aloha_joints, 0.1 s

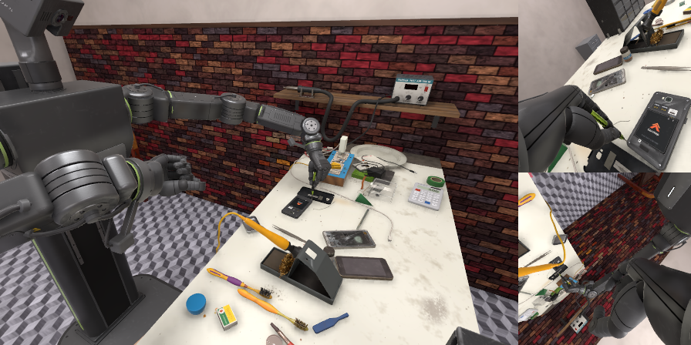R joints 82 49 -74 112 130 -42 -139, 485 -5 317, 60 76 -24, -79 54 -29, 16, tips 14 20 91, 14 59 92, 5 37 62, -8 34 56, -18 33 50. L joints 74 59 -88 42 137 -62 -67, 574 478 80, -4 -17 -98, -82 57 -7, 0, tips 17 -29 104, 14 -46 106, 5 -38 53, -8 -34 48, -17 -32 45. Torso joints 657. Camera 762 -319 558, -40 78 -48, 89 46 0
[1.287, 1.031, -1.544, 0.727, 2.390, -1.082, -1.163, 0.00, 0.017, -0.029, 0.104, 0.014, -0.046, 0.106, 0.005, -0.038, 0.053, -0.008, -0.034, 0.048, -0.017, -0.032, 0.045, 1.435, 0.864, -1.298, 1.951, 2.265, -0.738, -2.427, 0.19, 0.014, 0.020, 0.091, 0.014, 0.059, 0.092, 0.005, 0.037, 0.062, -0.008, 0.034, 0.056, -0.018, 0.033, 0.050, 0.657]

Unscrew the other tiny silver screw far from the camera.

[1.283, 1.024, -1.543, 0.717, 2.390, -1.082, -1.166, 0.00, 0.016, -0.049, 0.096, 0.018, -0.025, 0.096, 0.005, -0.038, 0.053, -0.008, -0.034, 0.048, -0.017, -0.032, 0.045, 1.435, 0.863, -1.298, 1.949, 2.266, -0.739, -2.428, 0.19, 0.014, 0.019, 0.091, 0.015, 0.059, 0.092, 0.005, 0.036, 0.062, -0.008, 0.034, 0.055, -0.018, 0.033, 0.050, 0.657]
